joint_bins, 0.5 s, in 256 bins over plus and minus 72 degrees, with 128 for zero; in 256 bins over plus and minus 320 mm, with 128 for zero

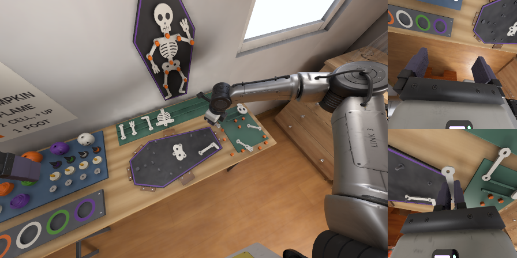R joints 101 44 -117 107 90 -66 27, 513 -216 64, 6 4 -100, 56 -83 0, 11. L joints 112 68 -82 124 113 -108 65, 372 319 320, 0 0 -100, 9 -100 0, 94. Torso joints 233. Camera 222 -21 585, 46 -16 -87, -32 -95 0

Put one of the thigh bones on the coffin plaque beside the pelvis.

126 111 132 149 122 128 106 0 128 128 128 128 128 128 128 255 128
